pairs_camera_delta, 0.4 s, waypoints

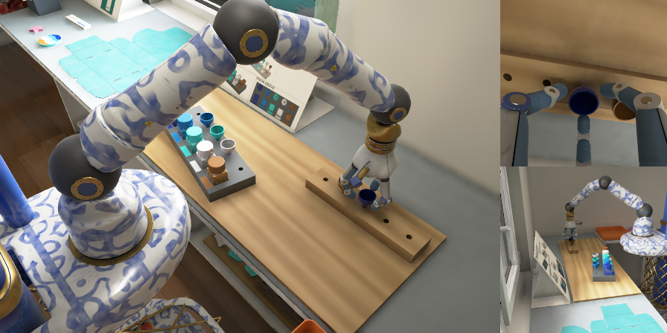R 268 64 957, 3 72 69, -36 -64 68, 49, tips 0 -32 147, 28 16 147, -28 16 147. Base. Camera 798, -2 -72 -69

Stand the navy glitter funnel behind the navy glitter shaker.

grip=-14 thumb thumb_x=+0 thumb_y=+7 thumb_z=-1 index index_x=-6 index_y=-4 index_z=-1 middle middle_x=+6 middle_y=-4 middle_z=+0 | base forward=+0 left=+0 turn_left=+0.0
